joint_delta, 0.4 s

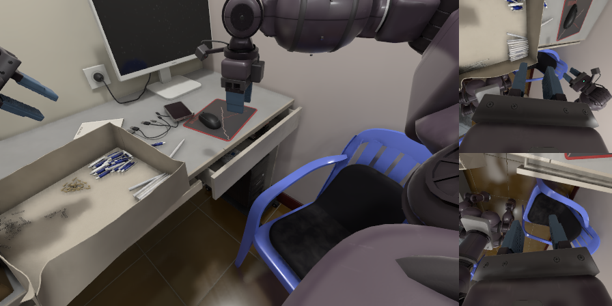R joints 73 100 -33 119 100 -89 17, 607 -376 211, 0 0 -100, 44 -90 -1, 46. L joints 113 49 -58 91 -80 70 -109, 748 -36 277, 6 -58 -81, 7 -81 58, 30. Torso joints 97. Camera 298 -57 443, 55 -51 -66, -68 -73 0

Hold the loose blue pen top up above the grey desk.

R614278450332367387312491 L436393560353512348390500
